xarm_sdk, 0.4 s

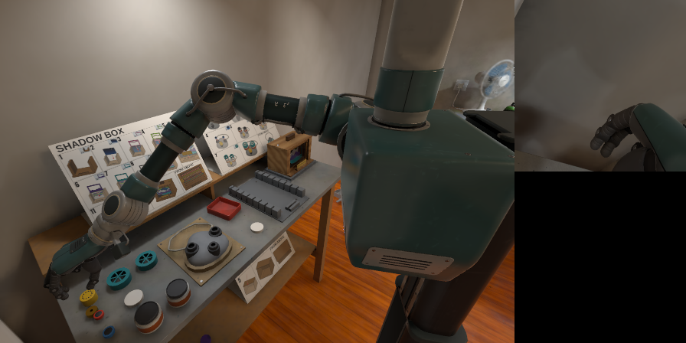R 673 141 952, 22 13 -97, 69 68 24, 32, tips 15 24 124, 24 70 125, 6 70 125, -10 40 66, -21 39 59. Base. Camera 168 385 1447, 22 -84 -50, -97 -23 -4
arm.set_servo_cartesian([673.0, 141.4, 951.8, 165.8, 3.5, 133.4])
arm.set_gripper_position(279)
arm.move_thumb(14.9, 23.7, 124.3)
arm.move_index(23.6, 70.1, 125.5)
arm.move_middle(6.2, 70.3, 125.3)
arm.move_ring(-9.7, 40.2, 65.8)
arm.move_little(-21.4, 39.0, 59.2)
base.move(0.0, 0.0, 0.0)

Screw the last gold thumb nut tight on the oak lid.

arm.set_servo_cartesian([677.2, 137.3, 911.3, 171.0, 3.3, 128.8])
arm.set_gripper_position(276)
arm.move_thumb(15.0, 23.5, 124.3)
arm.move_index(23.6, 70.0, 125.4)
arm.move_middle(6.1, 70.0, 125.3)
arm.move_little(-21.3, 39.0, 59.0)
base.move(-0.1, -0.1, 0.0)
